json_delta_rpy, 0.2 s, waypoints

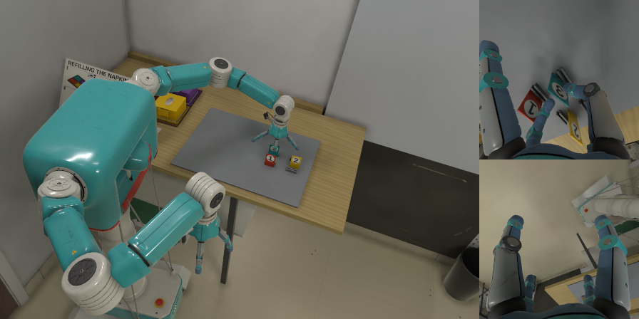R 417 -260 1136, 0 0 -100, -15 99 0, 126, tips 0 -73 124, 73 0 123, 0 73 123, -72 0 123. L 539 453 891, 0 -1 -100, -6 100 -1, 24, tips 0 19 123, 96 0 109, 0 -19 123, -95 0 110. Base. Camera 554 -816 2023, -9 71 -70, 97 21 9

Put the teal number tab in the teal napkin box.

{"right": {"position": {"x": -0.1, "y": 0.0, "z": 0.1}, "thumb": {"thumb_x": 0.0, "thumb_y": 0.1, "thumb_z": 0.0}, "index": {"index_x": -0.5, "index_y": 0.0, "index_z": 0.1}, "middle": {"middle_x": 0.0, "middle_y": -0.5, "middle_z": 0.1}, "ring": {"ring_x": 0.3, "ring_y": 0.0, "ring_z": 0.1}}, "left": {"grip": 0.12, "thumb": {"thumb_x": 0.0, "thumb_y": -4.0, "thumb_z": 0.0}, "index": {"index_x": -0.8, "index_y": 0.0, "index_z": 0.3}, "middle": {"middle_x": 0.0, "middle_y": 5.0, "middle_z": 0.0}, "ring": {"ring_x": -1.0, "ring_y": 0.0, "ring_z": -0.9}}, "base": {"forward": 0.2, "left": 0.0, "turn_left": 0.0}}
